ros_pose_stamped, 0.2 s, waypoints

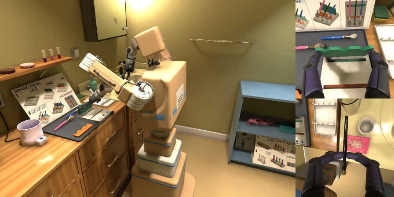R 391 -257 148, 18 25 -95, 4 -97 -25, 3, tips 0 -10 130, 0 10 130. L 501 104 67, 74 0 -67, -1 -100 0, 126, tips 0 72 146, 0 -72 147. Base. Camera -317 1038 640, 34 -85 -41, -93 -36 -1
right_pose: {position: {x: 0.3905, y: -0.2572, z: 0.1476}, orientation: {x: -0.988, y: -0.006, z: -0.090, w: 0.128}}
right_gripper: {position: 0.0031}
right_thumb: {thumb_x: 0.0000, thumb_y: -0.0098, thumb_z: 0.1301}
right_index: {index_x: 0.0000, index_y: 0.0099, index_z: 0.1304}
left_pose: {position: {x: 0.5014, y: 0.1043, z: 0.0666}, orientation: {x: 0.915, y: -0.003, z: 0.404, w: 0.001}}
left_gripper: {position: 0.1261}
left_thumb: {thumb_x: 0.0000, thumb_y: 0.0717, thumb_z: 0.1464}
left_index: {index_x: 0.0000, index_y: -0.0720, index_z: 0.1471}
base: {forward: 0.0000, left: 0.0000, turn_left: 0.000}

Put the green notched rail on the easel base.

right_gripper: {position: 0.0000}
right_thumb: {thumb_x: 0.0000, thumb_y: -0.0017, thumb_z: 0.1250}
right_index: {index_x: 0.0000, index_y: -0.0026, index_z: 0.1223}
left_pose: {position: {x: 0.4911, y: 0.1026, z: 0.0641}, orientation: {x: 0.911, y: -0.001, z: 0.411, w: -0.003}}
left_gripper: {position: 0.1123}
left_thumb: {thumb_x: 0.0000, thumb_y: 0.0625, thumb_z: 0.1493}
left_index: {index_x: 0.0000, index_y: -0.0578, index_z: 0.1511}
